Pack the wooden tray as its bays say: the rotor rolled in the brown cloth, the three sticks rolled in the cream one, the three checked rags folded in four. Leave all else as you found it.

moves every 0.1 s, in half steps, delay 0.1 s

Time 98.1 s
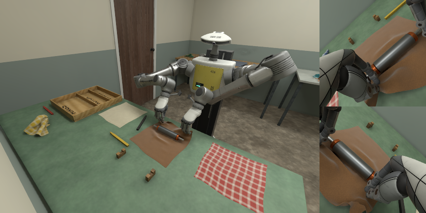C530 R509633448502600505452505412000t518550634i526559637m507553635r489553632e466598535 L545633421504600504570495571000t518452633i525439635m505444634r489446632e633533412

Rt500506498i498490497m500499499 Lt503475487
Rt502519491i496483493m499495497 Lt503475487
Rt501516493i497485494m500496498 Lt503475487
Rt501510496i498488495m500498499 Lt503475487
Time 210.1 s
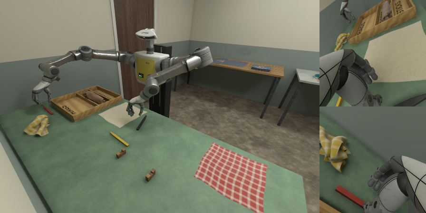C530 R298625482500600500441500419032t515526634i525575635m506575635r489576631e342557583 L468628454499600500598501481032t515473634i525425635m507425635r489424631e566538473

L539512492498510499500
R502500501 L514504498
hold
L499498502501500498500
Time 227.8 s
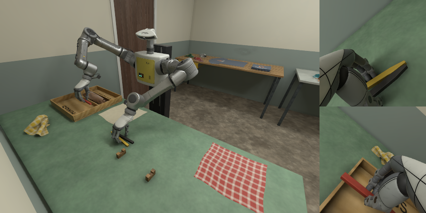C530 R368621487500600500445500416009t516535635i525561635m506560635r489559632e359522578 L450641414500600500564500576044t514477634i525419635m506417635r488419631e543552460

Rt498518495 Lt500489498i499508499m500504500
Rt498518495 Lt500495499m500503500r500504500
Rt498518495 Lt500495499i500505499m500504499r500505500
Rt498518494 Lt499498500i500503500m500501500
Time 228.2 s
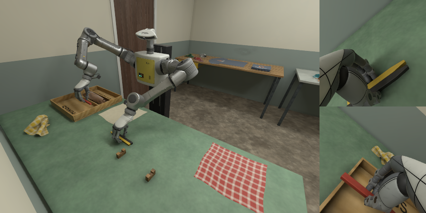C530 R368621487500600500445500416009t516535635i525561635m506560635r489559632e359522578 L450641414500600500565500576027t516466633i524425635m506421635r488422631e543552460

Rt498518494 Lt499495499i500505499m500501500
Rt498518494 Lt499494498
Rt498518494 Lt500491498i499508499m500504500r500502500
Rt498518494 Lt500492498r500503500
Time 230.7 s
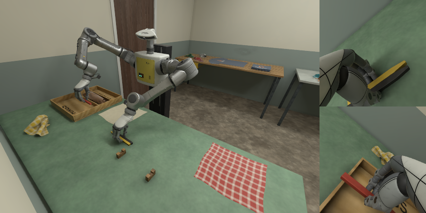C530 R368621487500600500445500416009t516535635i525561635m506560635r489559632e359522578 L450641414500600500565500576024t516466633i525427636m506426635r489427632e543552460

Rt498518494 Lt500488496
Rt497518494 Lt500487497r500502500
Rt497518494 Lt500487497
Rt498518494 Lt500488497
Rt498518494 Lt500488496r500503499
Rt498518495 Lt500488496
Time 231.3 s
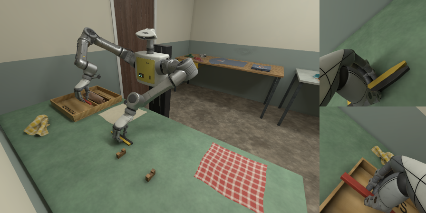C530 R368621487500600500445500416009t516535635i525561635m506560635r489559632e359522578 L450641414500600500564500576024t516466634i525427636m506426635r489427632e543552460

Rt498518495 Lt500488497
Rt498518495 Lt500488497m500502500
Rt497518494 Lt500487497r500502499
Rt497518494 Lt500487496
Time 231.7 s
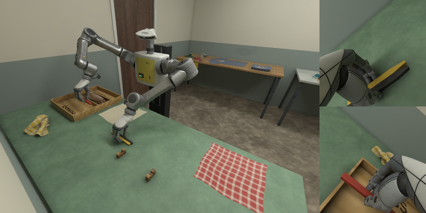C530 R368621487500600500445500416009t516535635i525561635m506560635r489559632e359522578 L450641414500600500565500576024t516466634i525427636m506426635r489427632e543552460

Rt497518494 Lt500487496
Rt497518494 Lt500488496r500502500
Rt497518494r499498499 Lt500488496
Rt497518495m500493497 Lt500488496
Rt497518495 Lt500488496
Rt497518495 Lt500488497
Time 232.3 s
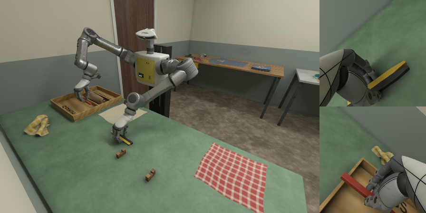C530 R368621487500600500445500416009t516535635i525561635m506560635r488558631e359522578 L450641414500600500564500576024t516466633i525427636m506426635r488427632e543552460

Rt497518494 Lt500488497
Rt497518494 Lt500487497
Rt497518494 Lt500487496
Rt497518494 Lt500487496
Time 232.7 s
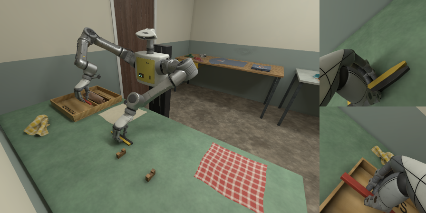C530 R368621487500600500445500416009t516535635i525561635m506560635r488558631e359522578 L450641414500600500564500576024t516466634i525427636m506426635r488427632e543552460

Rt497518494 Lt500487496r500503499
Rt497518494 Lt500488496
Rt497518494 Lt500488496
Rt497518494 Lt500487496r500502499
Rt497518494 Lt500487496
Rt497518494 Lt500487497
Rt497518494r501499500 Lt500487497r500501500
Rt497518494 Lt500487496
Rt497518494 Lt500487496
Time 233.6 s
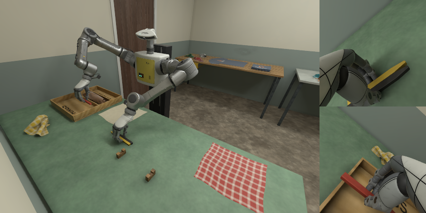C530 R368621487500600500445500416009t516535635i525561635m506560635r488559631e359522578 L450641414500600500564500576024t516466634i525427636m506426635r488427631e543552460

Rt497518495r500497499 Lt500487496
Rt497518495 Lt500488496r500502500
Rt497518494 Lt500488496
Rt497518494 Lt500488496
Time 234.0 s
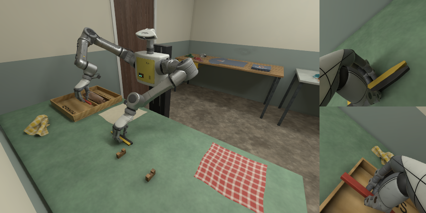C530 R368621487500600500445500416009t516535635i525561635m506560636r489558632e359522578 L450641414500600500564500576024t516466634i525427636m506426635r488427632e543552460

Rt497518494 Lt500487496r500503499
Rt497518494 Lt500487496
Rt497518494 Lt500487496
Rt497518494 Lt500487496r500502500
Rt497518494 Lt500487496
Rt497518494 Lt500487496
Rt497518494 Lt500487496r500503499
Rt497518495 Lt500487496
Rt497518495 Lt500487496
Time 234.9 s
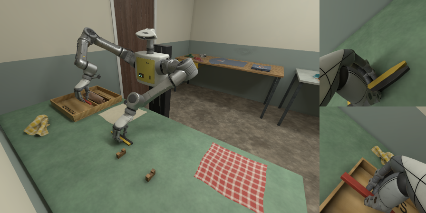C530 R368621487500600500445500416009t516535635i525561635m506560636r489558632e359522578 L450641414500600500565500576024t516466633i525427636m506426635r488427632e543552460

Rt497518494 Lt500487496r500502499
Rt497518494 Lt500487496
Rt497518494 Lt500487496
Rt497518494 Lt500487496r500501500
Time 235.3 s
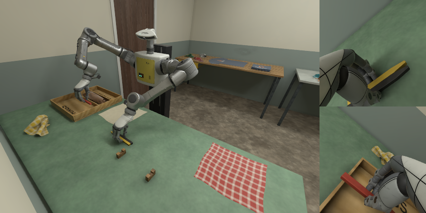C530 R368621487500600500445500416009t516535635i525561635m506560636r489558632e359522578 L450641414500600500565500576024t516466633i525427636m506426635r488427632e543552460

Rt497518494 Lt499491497i500507498m500501499
Rt497518494 Lt499489497i500509498
Rt497518494 Lt499488497i499509498m500502500r500502500
Rt497518494 Lt500487497i499509498m500502500
Rt497518494 Lt500487497
Rt497518495 Lt500487496r500503499
Rt497518495 Lt500487496
Rt497518494 Lt500487496
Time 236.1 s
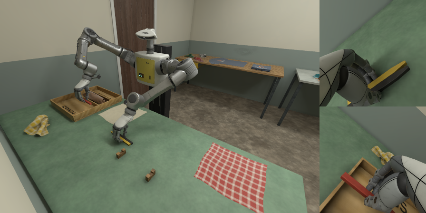C530 R368621487500600500445500416009t516535635i525561635m506560636r489558632e359522578 L450641414500600500564500576024t516466634i525427635m506426635r488427632e543552460

Rt497518494 Lt500487496r500502500
Rt497518494 Lt500487496
Rt497518494 Lt500487496
Rt497518494 Lt500487496r500503499
Rt497518494 Lt500487496
Rt497518494 Lt500487496
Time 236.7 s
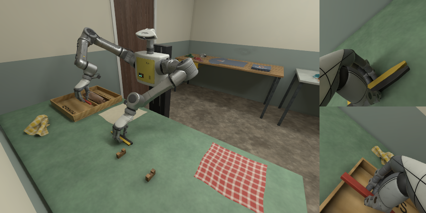C530 R368621487500600500445500416009t516535635i525561635m506560636r489558632e359522578 L450641414500600500564500576024t516466634i525427635m506426635r488427632e543552460

Rt497518494 Lt500487496
Rt497518495 Lt500487496
Rt497518495 Lt500487496
Rt497518494 Lt500487496
Rt497518494 Lt500487496
Rt497518494 Lt500487496
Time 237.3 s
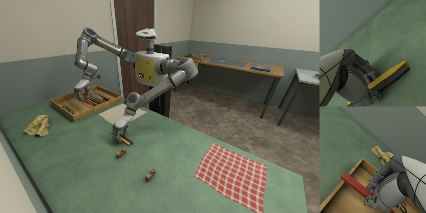C530 R368621487500600500445500416009t516535635i525561635m506560636r489558632e359522578 L450641414500600500565500576024t516466634i525427635m506426635r488427632e543552460

Rt497518494 Lt500487496
Rt497518494 Lt500487496
Rt497518494 Lt500487496
Rt497518494 Lt500487496
Rt497518494 Lt500487496
Rt497518495 Lt500487496
Rt497518495 Lt500487496
Rt498518494 Lt500487496
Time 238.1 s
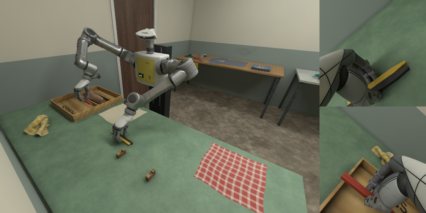C530 R368621487500600500445500416009t516535635i525561635m506560636r489558632e359522578 L450641414500600500565500576024t516466634i525427635m506426635r488427632e543552460

Rt497518494 Lt500487496
Rt497518494 Lt500487496r500502499
Rt497518494 Lt500487496
Rt497518494 Lt500487496
Rt498518494 Lt500487496r500501500
Rt498518494 Lt500487496
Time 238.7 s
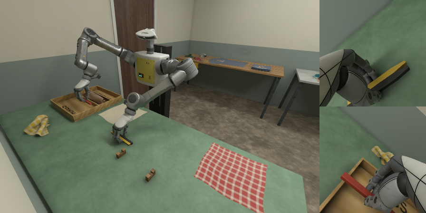C530 R368621487500600500445500416009t516535635i525561635m506560636r489558632e359522578 L450641414500600500564500576024t516466634i525427635m506426635r488427632e543552460

Rt498518495 Lt500487496
Rt498518495 Lt500487496r500502500
Rt498518494 Lt499487496
Rt498518494 Lt499487496
Rt498518494 Lt499487496r500503499
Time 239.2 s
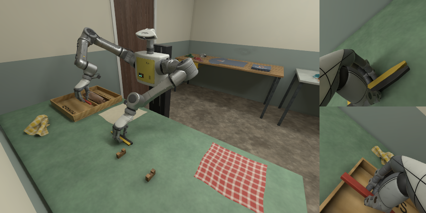C530 R368621487500600500445500416009t516535635i525561635m506560636r489558632e359522578 L450641414500600500564500576024t516466634i525427635m506426635r488427632e543552460

Rt498518494 Lt499487496
Rt498518494 Lt499487496
Rt498518494 Lt500487496r501502500
Rt498518495 Lt500487496
Rt498518495 Lt499487496
Rt498518494 Lt500487496r500503499
Rt498518494 Lt500487496
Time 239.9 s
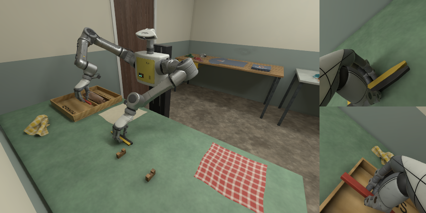C530 R368621487500600500445500416009t516535635i525561635m506560636r489558632e359522578 L450641414500600500564500576024t516466634i525427635m506426635r489427632e543552460

Rt498518494 Lt500487496
Rt498518494 Lt500487496
Rt498518494 Lt500487496
Rt498518494 Lt500487496
Rt498518495 Lt499490497i499508498m500501500r500502500
Rt498518495 Lt500488497i499509498
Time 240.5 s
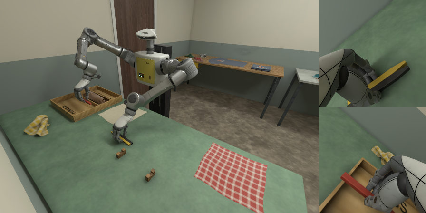C530 R368621487500600500445500416009t516535635i525561635m506560636r489558632e359522578 L450641414500600500564500576024t516466634i525427635m506426635r489427632e543552460

Rt498518494 Lt500487496
Rt498518494 Lt500487496r500503499
Rt498518494 Lt500487496m500502499
Rt498518494 Lt500487496
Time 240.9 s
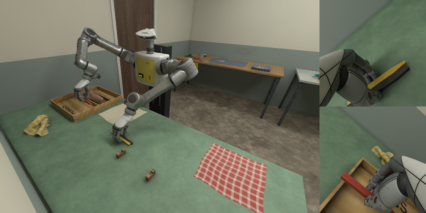C530 R368621487500600500445500416009t516535635i525561635m506560636r489558632e359522578 L450641414500600500565500576024t516466634i525427635m506426635r489427632e543552460

Rt498518494 Lt500487496
Rt498518494 Lt500487496
Rt498518495 Lt500487496
Rt498518495 Lt500487496
Rt498518495 Lt500487496
Rt498518494 Lt500487496
Rt498518494r500497499 Lt500487496
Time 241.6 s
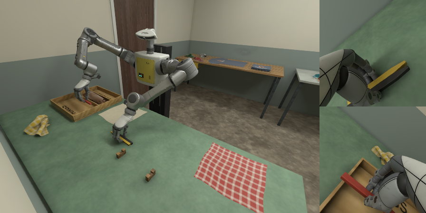C530 R368621487500600500445500416009t516535635i525561635m506560636r489558632e359522578 L450641414500600500565500576024t516466634i525427635m506426635r489427632e543552460

Rt498518494 Lt500487496
Rt498518494 Lt500487496m500501500
Rt498518494 Lt500487496
Rt498518494 Lt500487496
Rt498518494 Lt500487496
Rt498518495 Lt500487496
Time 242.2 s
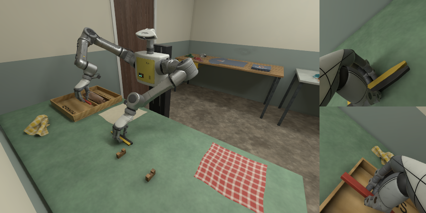C530 R368621487500600500445500416009t516535635i525561635m506560636r489558632e359522578 L450641414500600500565500576024t516466634i525427635m506426635r489427632e543552460

Rt498518495 Lt500487496
Rt498518495 Lt500487496
Rt498518494 Lt500487496
Rt498518494 Lt500487496
